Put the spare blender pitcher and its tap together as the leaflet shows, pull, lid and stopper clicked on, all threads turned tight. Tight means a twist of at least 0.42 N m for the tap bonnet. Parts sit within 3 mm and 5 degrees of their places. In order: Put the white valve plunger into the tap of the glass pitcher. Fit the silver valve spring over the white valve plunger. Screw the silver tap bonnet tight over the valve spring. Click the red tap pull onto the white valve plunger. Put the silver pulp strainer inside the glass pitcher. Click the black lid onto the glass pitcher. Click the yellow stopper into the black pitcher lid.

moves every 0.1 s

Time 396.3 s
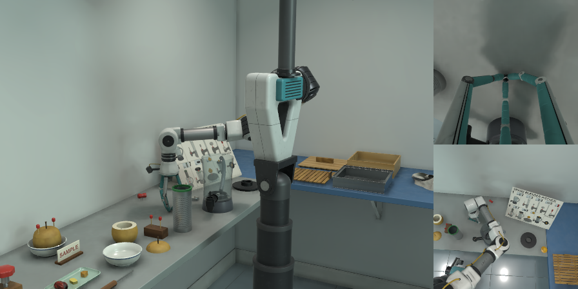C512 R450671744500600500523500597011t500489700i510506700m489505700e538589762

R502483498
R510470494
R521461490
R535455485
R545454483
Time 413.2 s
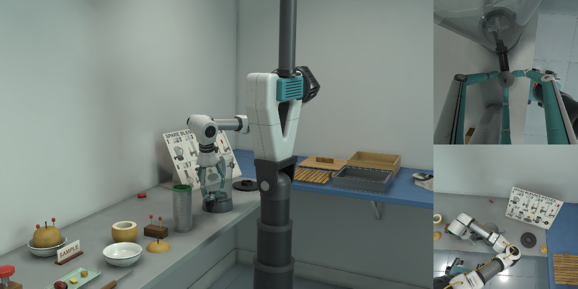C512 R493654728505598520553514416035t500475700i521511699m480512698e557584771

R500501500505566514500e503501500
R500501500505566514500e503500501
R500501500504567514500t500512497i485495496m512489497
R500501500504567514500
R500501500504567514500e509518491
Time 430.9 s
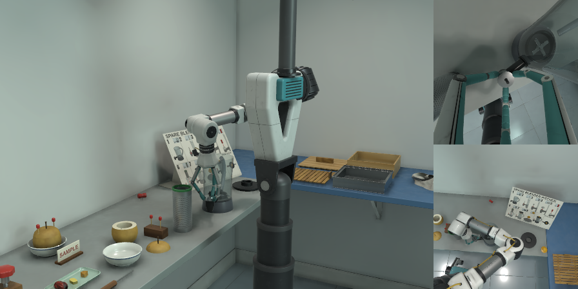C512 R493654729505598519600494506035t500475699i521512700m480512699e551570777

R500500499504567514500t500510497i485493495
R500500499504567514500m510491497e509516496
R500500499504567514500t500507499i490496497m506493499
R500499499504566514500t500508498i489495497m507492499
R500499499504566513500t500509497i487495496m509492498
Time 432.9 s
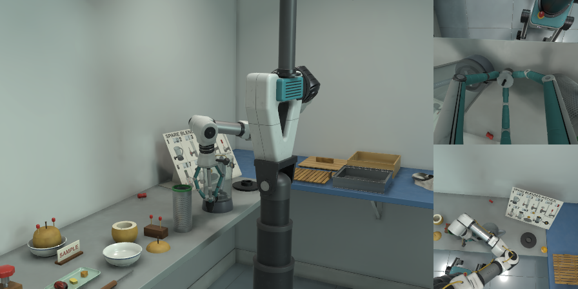C512 R493654728505598520420515443035t500476698i520512698m479512700e560592767

R500499499500495499500t500499500i501500500m499500500
R500499499499476495500t500498500i501500500m499500500
R500500499498455491500t500498500i502500500m499501500
R500500499497438488500t500498500i502500500m499502500
R500499499497431486500t500495500i505502500m495504499
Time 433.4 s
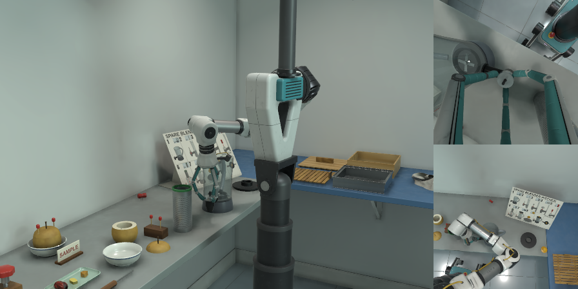C512 R493655729505598520460520411041t500473699i523513699m477514700e559589769

R500499498497429486500t500494501m495503500
R500499498497428485500t500496501i504502501m496502500
R501499498496428485500
R500499499496428485500e493475511
R501498499496428485500
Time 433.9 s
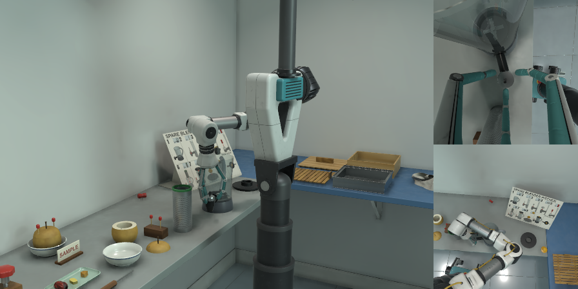C512 R493655729505598520561513422052t500468699i528516700m472516700e555579774

R500498499496428485500
R500499498496428485500
R500499498496428485500
R500499499496428486500
R500499499497431486500
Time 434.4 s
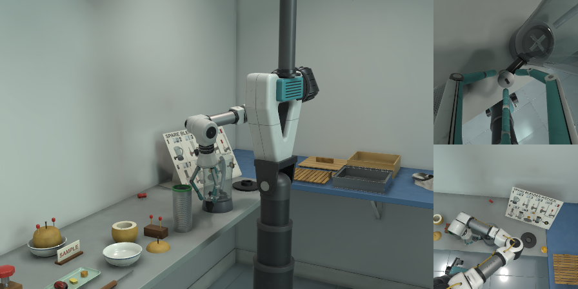C512 R493655729505598520599492514052t500468700i528516700m472516700e551571776

R501499499498451490500
R500499498499473495500
hold
hold
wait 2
Rt500505500i495498500m505497500
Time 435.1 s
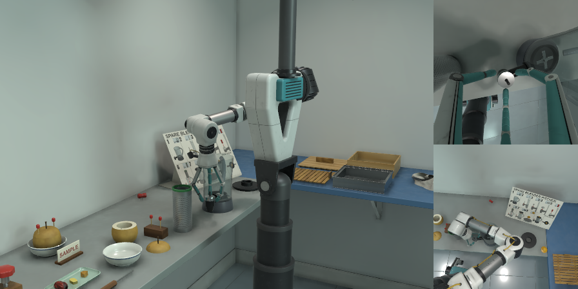C512 R493655729504598520588487546052t500468699i528516700m472516700e549568777

hold
Rt500505500i495498500
Rt500505500i496497500m505497500
Rt500505500i496497500
Rt500505500i496497500m505497500
Rt500503499i495497499m504497499
Rt500507498i490494497m510494497
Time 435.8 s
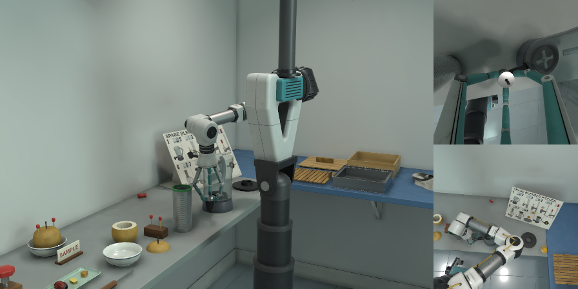C512 R493655729504598520588487546036t500476700i521512700m479512700e549568777

Rt500511496i485491494m515491494
Ri485492495
R501499499501510502500m514492495
R500499499502529505500e504504500
R501499500499544508500i486493496
R501499501494550510500
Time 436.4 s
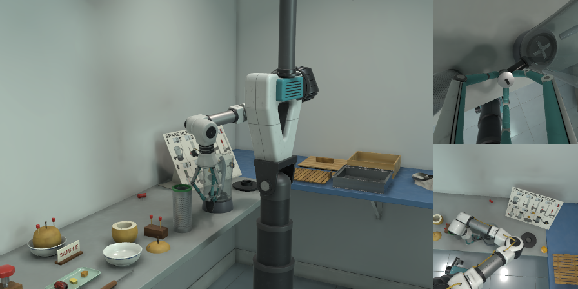C512 R493655729505598519599492515035t500476699i521511699m480512699e550569777

R501499502491546510500
R501499502491539508500
R501499501494531505500m511491496
R501499500497525503500i484497496m510489496
R501499500499518502500i483499496m509487496
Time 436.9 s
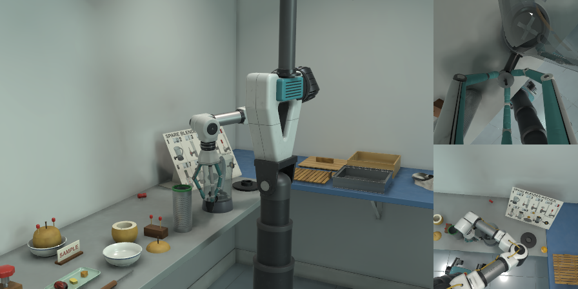C512 R493655729503600507594500465035t500476699i522508699m481516699e560572778

Ri483501496m509484495
R500499498500500500500i483503496m509483495
Ri483504497m509482496
Ri483505497m508481495
R500499498
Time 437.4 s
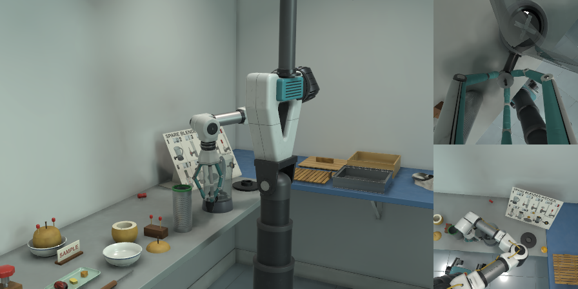C512 R493655729503600507593500464035t500476699i521508698m480515699e560572778

hold
hold
Rt500519494i473499492m520474489
Rt500530489i464486485m531468482
R499499498500502500500i465484485m532467482
R499499497500505500500t500530489m531466482
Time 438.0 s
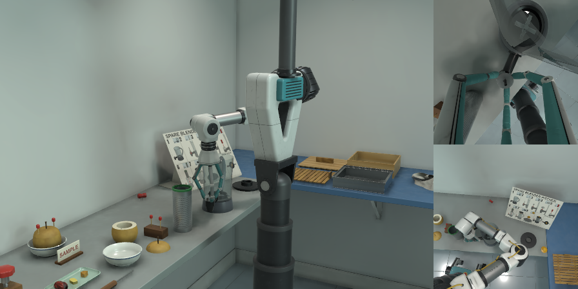C512 R493655729503600507593500464033t500476698i517513698m480514699e561572778

R498499496500507500500
R498499496501508500500i466484485
R499499497501508500500
R499499497500509500500m529465482
R499499497500509500500
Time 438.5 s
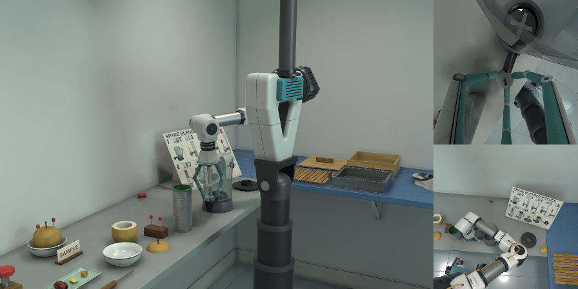C512 R493655729503600507589500455033t500476698i517512698m481514699e560573777

R499499498500509500500
R499499498500509500500
R499499498500509500500i466486486m528464483
R499499498500508500500
R500499498501506500500i467486486m527463482
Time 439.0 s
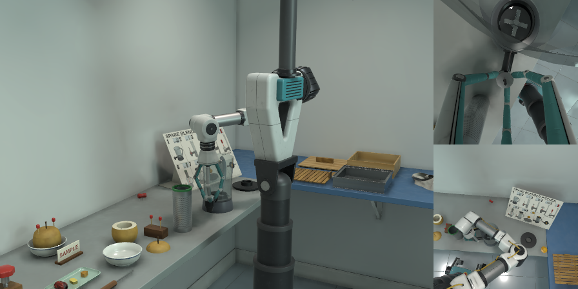C512 R493655729504600506584500445033t500475698i518511699m482514698e560574777

R500499498501505500500
R500499498500504500500i467487486m526462482
R500499499500500500500
hold
Ri467488487m525461482
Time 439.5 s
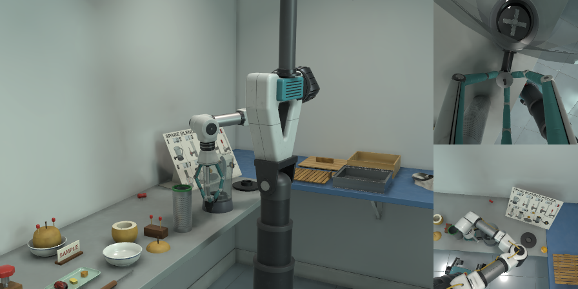C512 R493655728503600506583501444033t500475698i518510698m482514698e560574777

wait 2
Rt500530490i470488488m526464483
R500498498t500515496i485495495m514486494
R500495498t500499500i500500501m500500501
R500486498i501501500m499500500
R498476497501500500500t500498500m498500500
R487464498501496501500t500499500i500501499m498500499
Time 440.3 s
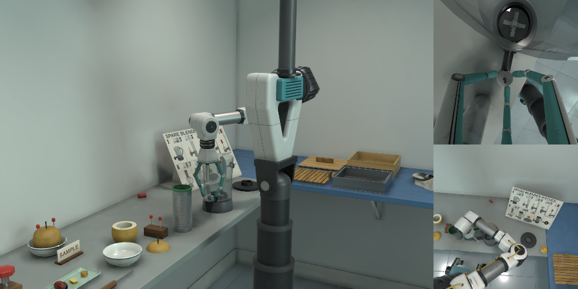C512 R492652728503600506583501444037t500473699i520512699m481515699e560573777

R473458500502491501500t500498500i502501500m497501500
R456458507503485501500i505503500m495501500
R443462514505481501500t500499501m496500501
R437473524506479502500m496499501
R435484533506477502500i502501501
